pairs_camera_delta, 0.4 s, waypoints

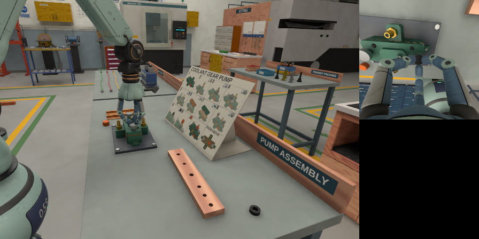R -174 4 785, -3 92 38, -10 37 -92, 15, tips 0 -17 145, 13 7 144, -13 8 144. Base. Camera 409, 2 -92 -38

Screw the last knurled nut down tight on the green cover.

position x=+0 y=+1 z=+1 rotation rx=+1.6 ry=-42.9 rz=-17.7 grip=+18 thumb thumb_x=+0 thumb_y=-8 thumb_z=+2 index index_x=+8 index_y=+5 index_z=+3 middle middle_x=-8 middle_y=+4 middle_z=+3 | base forward=+0 left=+0 turn_left=+0.0
